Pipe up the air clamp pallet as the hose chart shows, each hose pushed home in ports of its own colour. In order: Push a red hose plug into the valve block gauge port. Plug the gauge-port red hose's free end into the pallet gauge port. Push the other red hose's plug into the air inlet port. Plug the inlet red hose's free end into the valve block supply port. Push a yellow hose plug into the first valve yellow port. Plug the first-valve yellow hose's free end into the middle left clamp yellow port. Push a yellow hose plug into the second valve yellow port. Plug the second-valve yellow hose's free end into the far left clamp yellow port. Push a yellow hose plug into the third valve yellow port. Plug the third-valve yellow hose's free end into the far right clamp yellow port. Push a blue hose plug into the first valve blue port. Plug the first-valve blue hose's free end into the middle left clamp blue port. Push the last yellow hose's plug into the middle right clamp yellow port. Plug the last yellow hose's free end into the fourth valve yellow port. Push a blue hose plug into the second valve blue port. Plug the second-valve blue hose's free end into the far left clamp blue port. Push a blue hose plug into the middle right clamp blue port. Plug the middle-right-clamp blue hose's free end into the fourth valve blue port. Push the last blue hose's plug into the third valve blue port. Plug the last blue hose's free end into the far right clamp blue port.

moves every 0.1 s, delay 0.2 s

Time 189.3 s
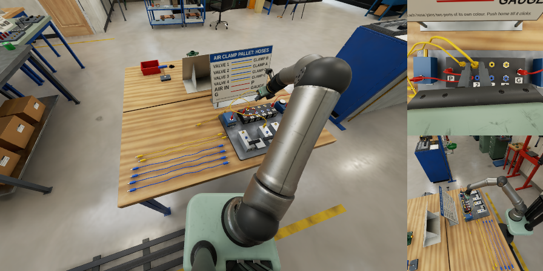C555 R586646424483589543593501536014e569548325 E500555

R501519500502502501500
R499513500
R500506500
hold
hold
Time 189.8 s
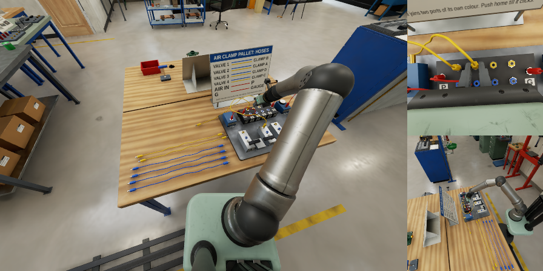C555 R587656425484585549596501530014e575552326 E500555

hold
R499502500
R499504500
R499505500501500500500
R500506500
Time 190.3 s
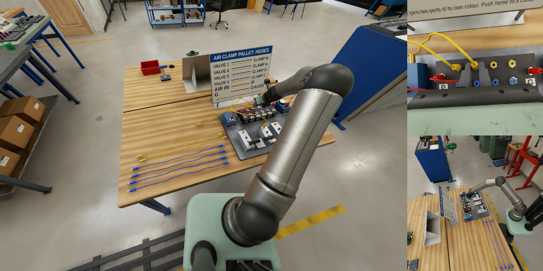C555 R587657425484586549595501530014e575552326 E500555

R500506500
R500506500
R500505500
R500507500
R500508500
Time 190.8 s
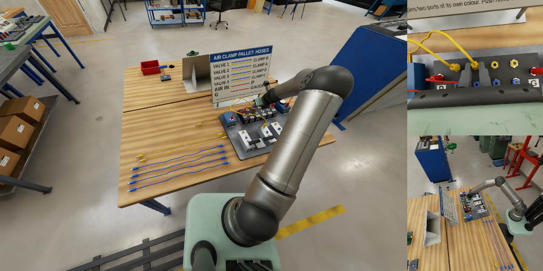C555 R587660425484585550595500530014e576554327 E500555

R500509500
R500510500
R500512500
R500513500
R500515500
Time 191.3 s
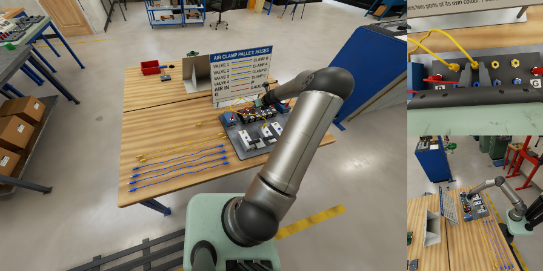C555 R587661425484584551595500530014e578555327 E500555

R500514500
R500516500
R500501501499500500500
hold
hold
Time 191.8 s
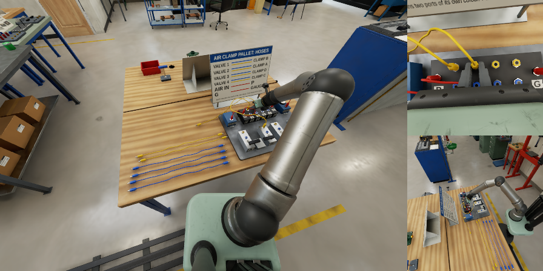C555 R587662425484584552595500530014e579556328 E500555

hold
hold
hold
R500501500499500500511
hold
R499501500499500499500
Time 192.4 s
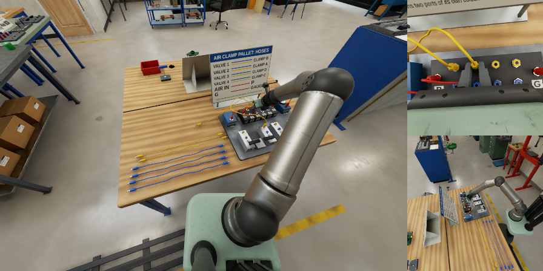C555 R587662425484585551595500530014e578555327 E500555

hold
R500499500
R502494497
R502487494
R502481491499501500500
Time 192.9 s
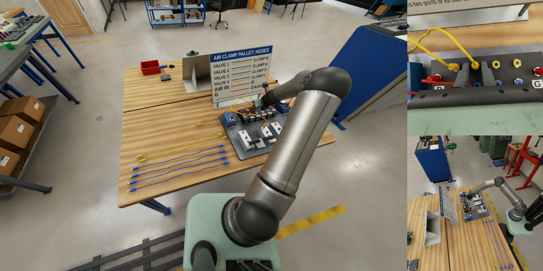C555 R586662425485585550595500530025e577555328 E500555

R503476491497503500500
R501470491495505499500
R498466492492507498500
R492465492488510498500
R486466493485513498500
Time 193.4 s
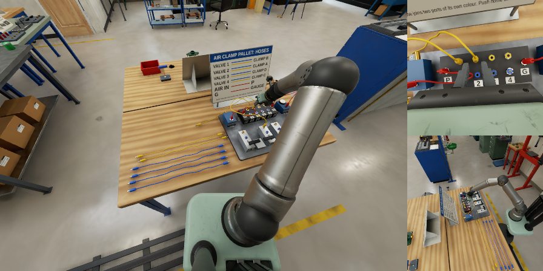C555 R587649420488588546597501524025e571547323 E500555

R480468493484515498500
R474471493483516498500
R468477492482515499500
R462484491482515500500
R459492490482516502500
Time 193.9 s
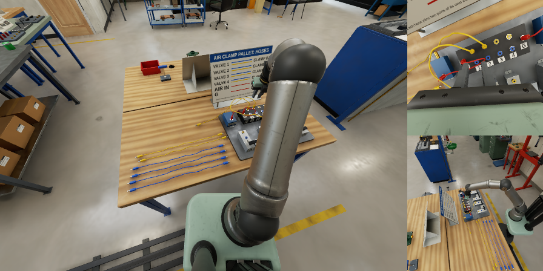C555 R577631416500598521600501498025e550542323 E500555

R457499490482516503500
R457506491483515504500
R458513491484515505500
R459519491484515506500
R460522491484515508500
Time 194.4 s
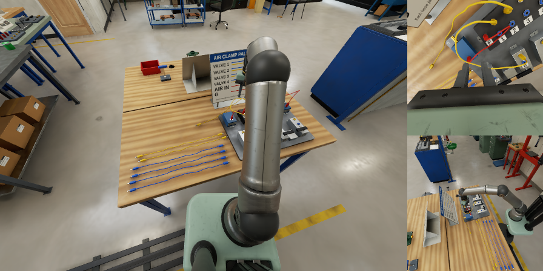C555 R554630410496599489595500469025e539547330 E500555

R460524492484515509500
R460524492485515509500
R459524492486515509500
R459523493487516510500
R459522494488516512500
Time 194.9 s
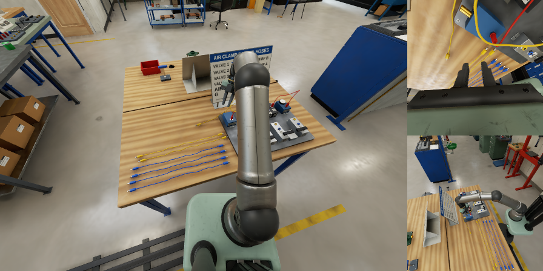C555 R532642405475590464582500443025e536559340 E500555

R459522494488515513500
R458522494489515513500e498517510
R459521495490515513500
R461521496491515513500
R466522497492514512500
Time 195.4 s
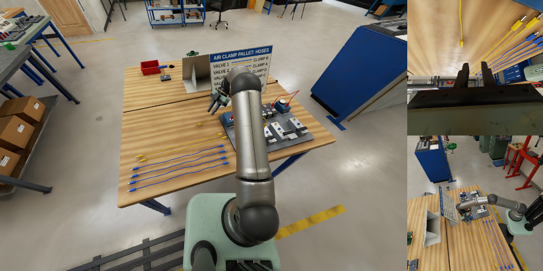C555 R509654402445571457562500421025e535570347 E500555

R472521498494511510500
R479519498496508508500
R488516499498505505500
R494512500500503503500
R497506500
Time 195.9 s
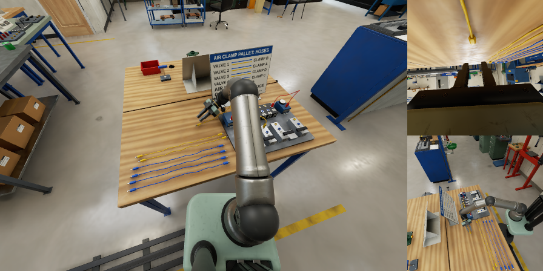C555 R493665400425554462545499411025e536578351 E500555

hold
hold
R501506499500499500500
R502513499
R502517499500499499500
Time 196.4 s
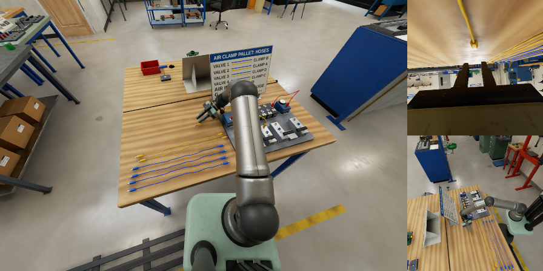C555 R492668400423553463543500410025e536579352 E500555

R501517499500499499500
R500516500
R500513500
R500509500
R500505500
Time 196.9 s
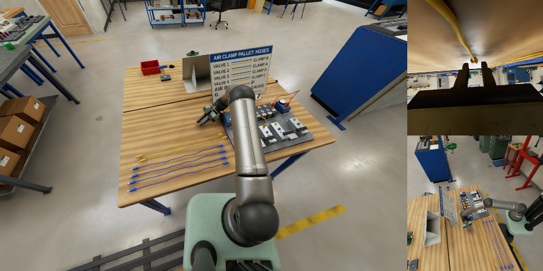C555 R493677400424553462545500411025e536585354 E500555

hold
hold
R500502500500500500476
hold
hold
hold
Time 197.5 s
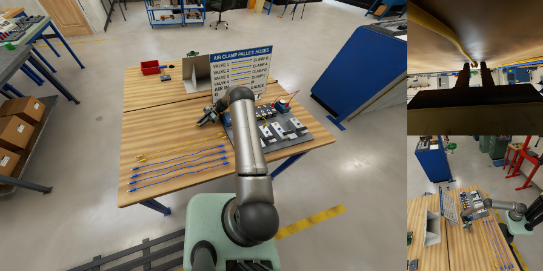C555 R493678400424553462545500411014e537587354 E500555

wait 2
R501497499500499499500
R502491499501498498500
R506484497502497496500
R511482494503494494500
R516482492505491491500
R520482490507488489500
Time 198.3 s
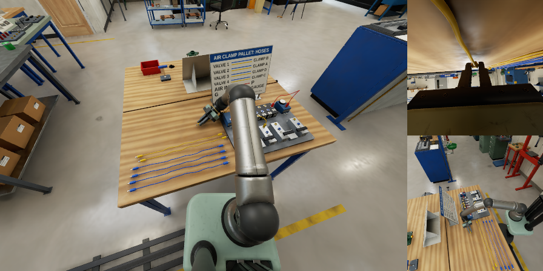C555 R494674399427556461547500412014e536583353 E500555

R524482489508486488500
R527484489509485487500
R526484489511485487500e485470482
R527483488512485488500
R527483489512484488500
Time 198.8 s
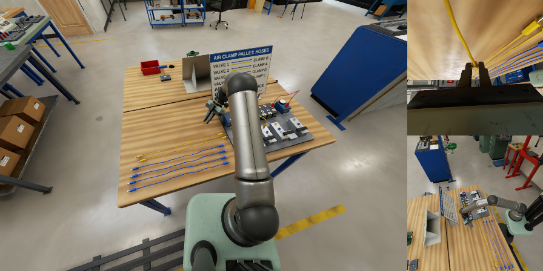C555 R507664393452576456568500426014e530565344 E500555

R527483490512484489500
R526483491513485490500
R526482491514485491500
R526482491515485491500
R525482491515485492500
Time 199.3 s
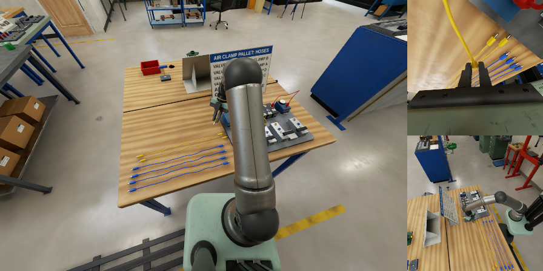C555 R521656388478591466584500446014e527551333 E500555

R524481492515485493500
R525481493515485494500
R525483492516485496500
R524486492516486497500
R525490492516486497500
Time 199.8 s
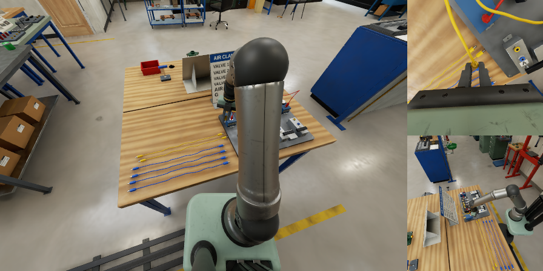C555 R535646383498600491596500473014e528535315 E500555

R525495492516485498500
R524502491516485499500
R523507491516486500500
R520510493515487501500
R517510494513489502500
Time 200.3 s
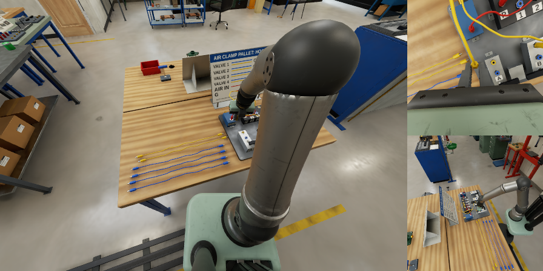C555 R548642379500598522600500501014e537526298 E500555

R515510494511490502500e524500495
R513512495509491501500e525502499
R511513496508492501500e529504501
R510514496507493502500e530506502
R508514496506494502500e529507504
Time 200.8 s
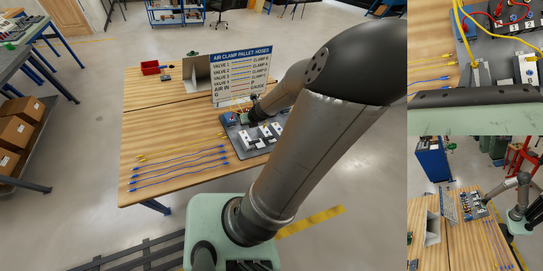C555 R557648376491590543598500521014e550525294 E500555

R505514498505496501500e524507505
R502512500e517507506
R500509500
hold
hold
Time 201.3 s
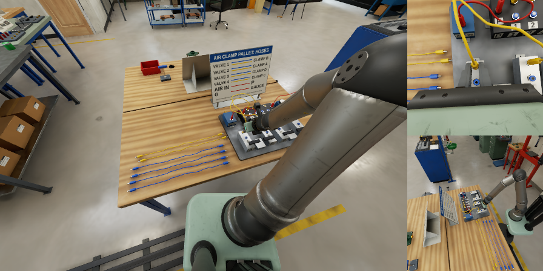C555 R561655374484585550596500529014e564529296 E500555

hold
hold
R500501500
R500503500
R499505499
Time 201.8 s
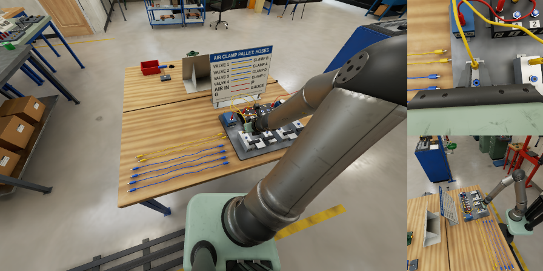C555 R561656374485585550596500530014e565529297 E500555

R499506500
R500506500
R501505500
R500505500
R500506500
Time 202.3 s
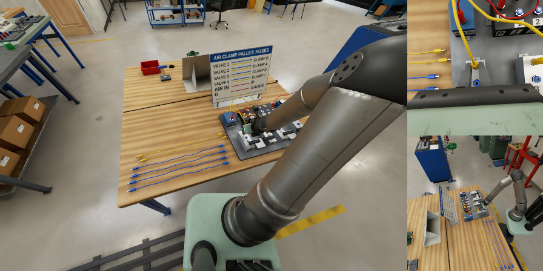C555 R561659374485585550596500530014e565530299 E500555

R500507500
R500508500
R500508500
R500510500
R500511500
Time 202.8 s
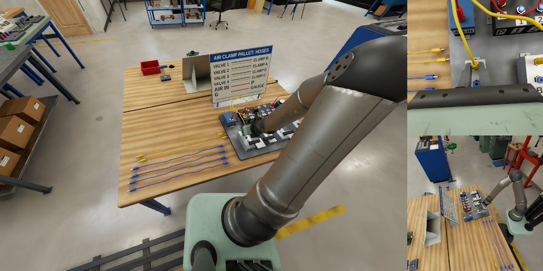C555 R561661374484585551595500530014e565531302 E500555

R500511500
R500500500499500500500
hold
hold
hold
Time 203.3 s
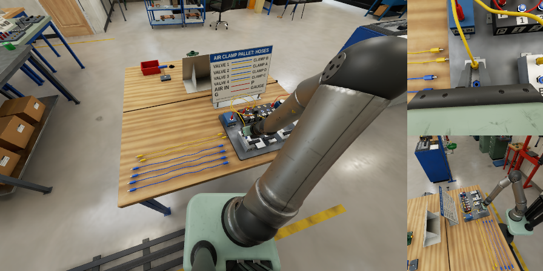C555 R561662374484584551595500530014e564532303 E500555

hold
hold
R500501500499500500511
hold
R501500500
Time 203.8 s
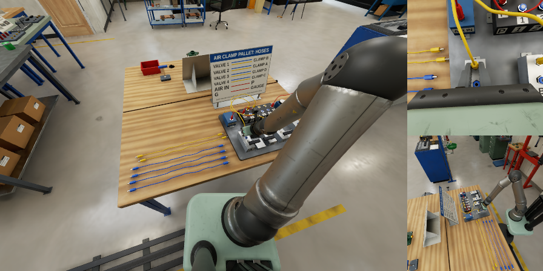C555 R561662374484585551595500530014e565532303 E500555

hold
R500499499
R500494497
R501488494
R502482492499499499500
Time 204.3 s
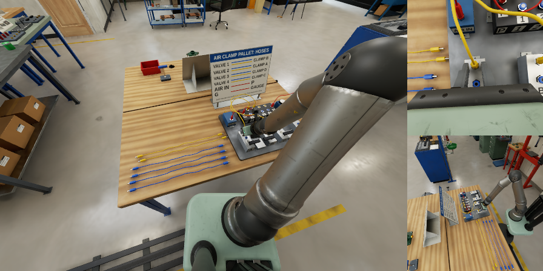C555 R561662373484585550595500530025e565532303 E500555

R501479492498498499500
R501479493496496499500
R500480494495494499500
R498479495493492497500
R497477495490490496500
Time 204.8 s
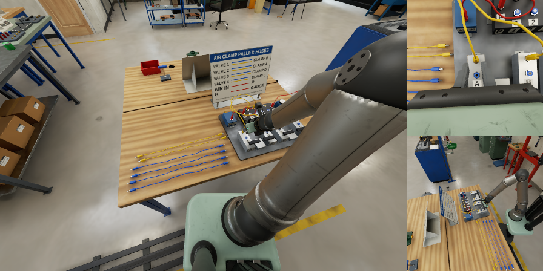C555 R562651370483587546594500534025e560526293 E500555

R495476496488487494500
R494476498486485493500
R491477500486485492500
R489478501487484491500
R486480502488484490500
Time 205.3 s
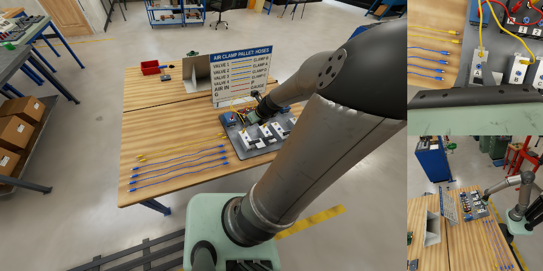C555 R559638368485596523584500555025e549523288 E500555

R484483504488484489500
R481487505488484488500
R480492506489484488500
R481498506491484488500
R481505507492484487500
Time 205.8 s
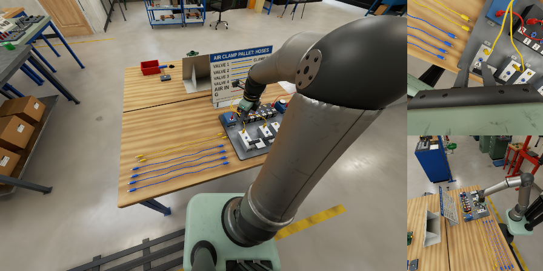C555 R550628369502600498563500578025e544524292 E500555

R481510507492484486500
R483515507492484486500
R485518506494484486500
R487521506495484486500
R488522506496484485497
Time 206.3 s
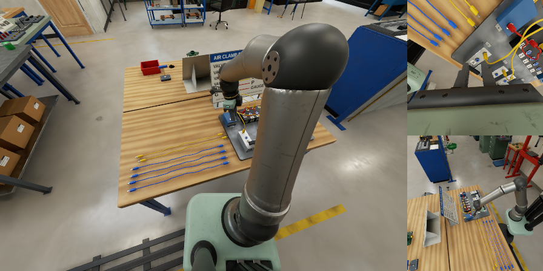C555 R541633373530595488536500593025e537528304 E500555

R490523506497484484500
R492524505498484484500
R493524505499484485500
R494524506499484485500
R493524506500484484500
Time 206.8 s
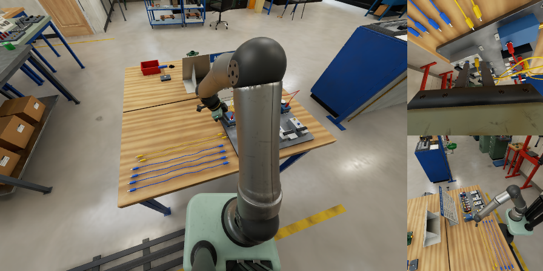C555 R535646376559581496506500600022e526536315 E500555

R492525507502484485500
R493524506503485486500
R494523505503487487500
R494522505502490490500
R496520503502493493500
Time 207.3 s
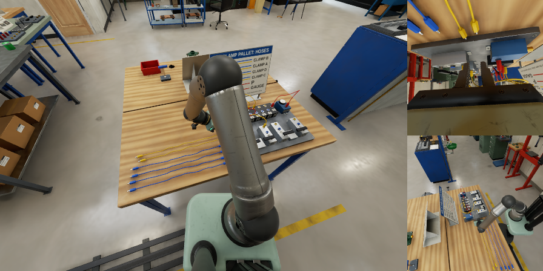C555 R531659380577561518477500597022e511547324 E500555

R499516502502495496500
R499511501
R499505500
hold
hold
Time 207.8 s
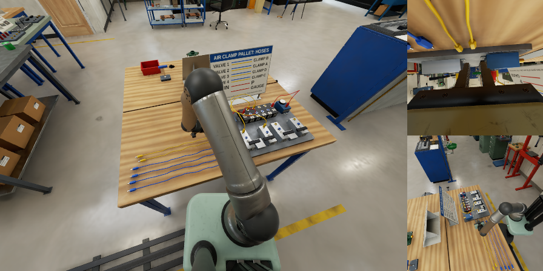C555 R530668381580553527468500595022e502556328 E500555

hold
R500506499
R500512499500501500500
R500516499
R500518499
R500516500
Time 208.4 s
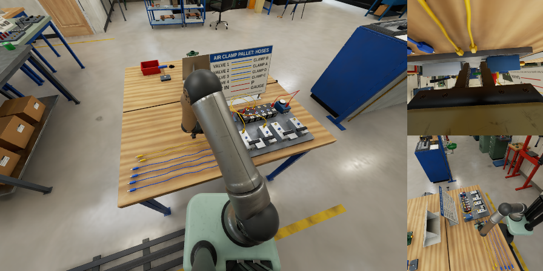C555 R530670381580553527468500595022e501558329 E500555

R500513500
R500508500
R500505500
hold
R500502500
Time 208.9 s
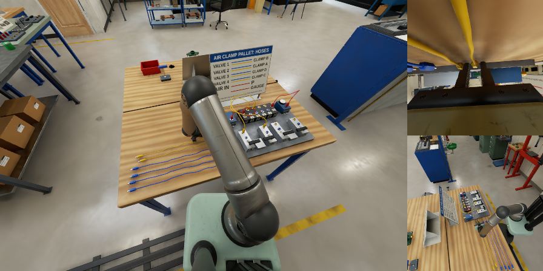C555 R530678381580553527469500595022e499564332 E500555

R500502500500500500479
hold
hold
hold
hold
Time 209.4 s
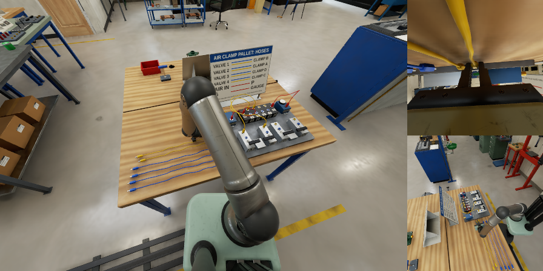C555 R530678381581552527469500595014e498564333 E500555

hold
R501495500499501501500
R503487501499502502500
R506478503499504505500
R509473504498507507500
R513468506497511510500
R517465508497514512500
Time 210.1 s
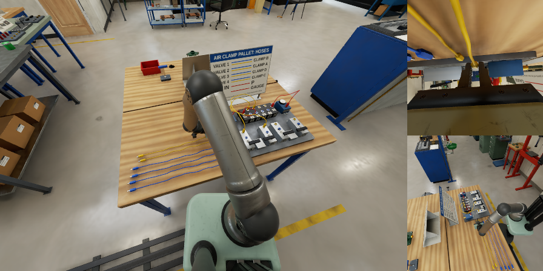C555 R531671382579557522473500596014e503559331 E500555

R519463509498515515500
R519462510499516516500
R520461511500517516500
R520462512501517516500
R520463512502517516500
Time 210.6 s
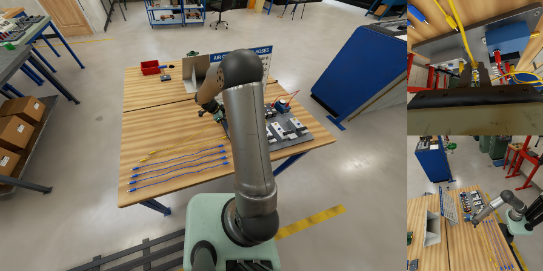C555 R541651386564577500500500600014e522545325 E500555

R520463513502517516500
R523466515503516516500
R525469517505516516500
R527474519506517515500
R530479522507517515500
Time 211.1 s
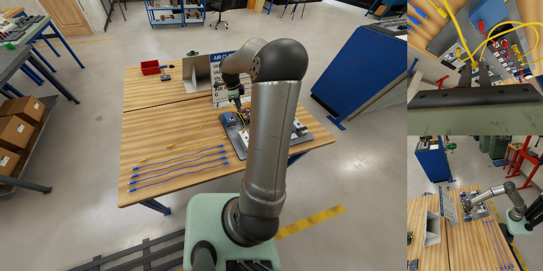C555 R552631394535593488532500595014e538538320 E500555

R533486524508517514500
R536491525509517514500
R537497526510516513500
R537502527511516512500
R536507527512517512500
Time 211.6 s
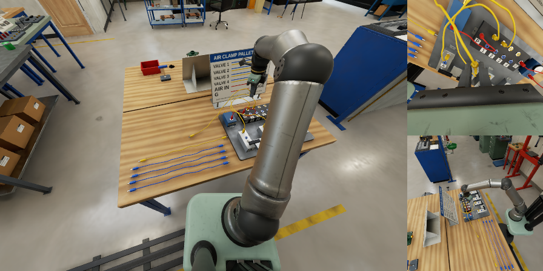C555 R570622407505600495560501580014e553541322 E500555

R536512526513517511500
R533519524513516510500
R528525522514516509500
R523532519514517509500
R518537515514517508500
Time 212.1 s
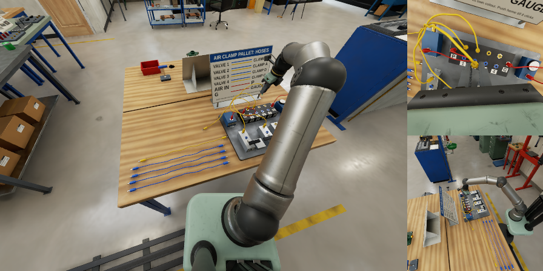C555 R589629421486597519582500557013e568549326 E500555

R512539510513514506500
R506538506511512504500
R503534504509509502500
R501528502506506501500
R499520500
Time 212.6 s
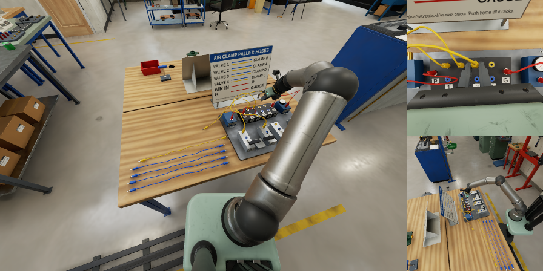C555 R597648428484588545594501533013e579554326 E500555

R499514500
R499507500
hold
hold
R500500500
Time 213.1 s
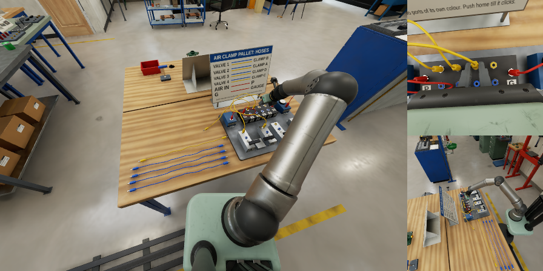C555 R597657428485586549596500530014e582558327 E500555

hold
R500502500
R500505500
R500506500501500501500
R500506500
R500505500500500500500
R499505500
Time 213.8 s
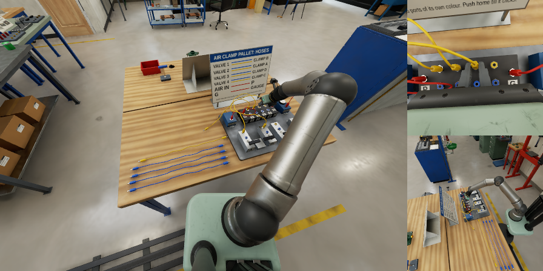C555 R597658428484585550595500530014e583558327 E500555

R500507500
R500509501
R500509501
R500509501
R500511501
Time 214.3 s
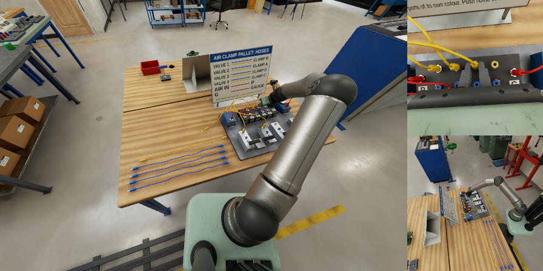C555 R597661428484585550595500530014e584560327 E500555

R500512501
R500514501
R500516501
R500501501500500500500
R500501501499500500500
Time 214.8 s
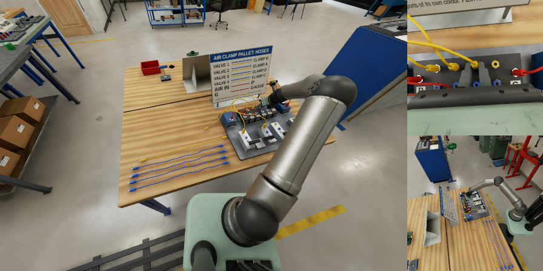C555 R597662428484585550595500530014e585561328 E500555

hold
hold
hold
hold
R500501501500500500511
R500501501499501500500
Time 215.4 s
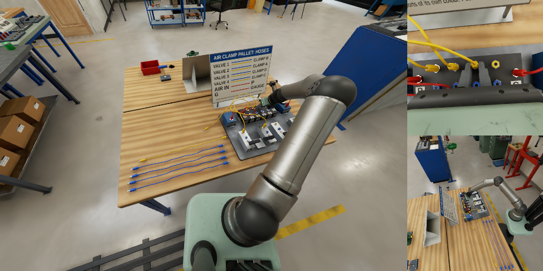C555 R597662428484585550595500530013e585561328 E500555

hold
hold
hold
R501496498
R501491495
